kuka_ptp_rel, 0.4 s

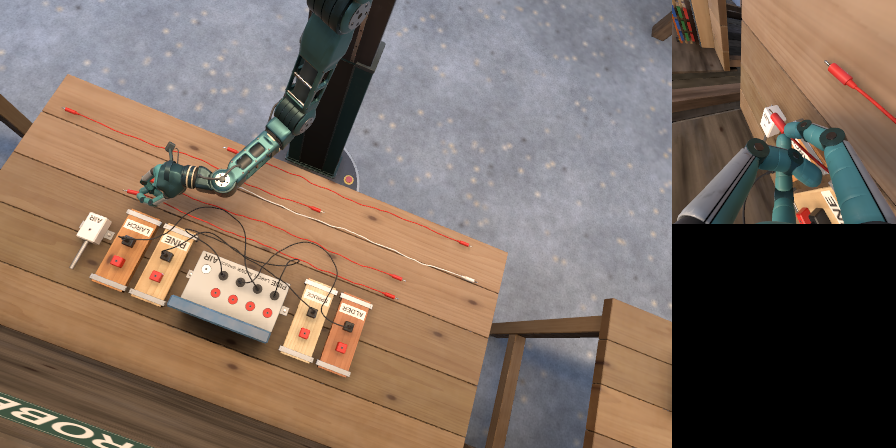R joints 23 11 75 -94 -55 -60, 490 -351 84, 42 -70 -58, 17 68 -71, 15, tips 0 29 107, 8 5 151, -8 5 151. Torso joints 757. Base. Camera 728 119 1194, -31 5 -95, -34 93 16

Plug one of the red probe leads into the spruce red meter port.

PTP_REL {A1 -2.22, A2 -2.41, A3 13.92, A4 13.02, A5 -8.42, A6 10.31}
GRIP(0.1)
